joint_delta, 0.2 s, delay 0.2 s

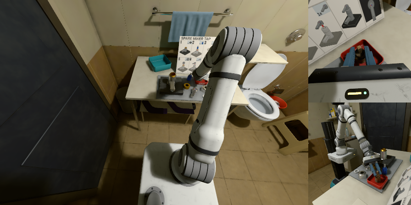R joints 11 35 109 -133 25 -30, 713 -198 74, 69 -45 -56, -55 -83 -1, 24. Torso joints 379. Base. Camera -3 155 622, 59 4 -80, 7 -100 0

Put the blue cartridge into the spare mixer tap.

R500500500500500500511
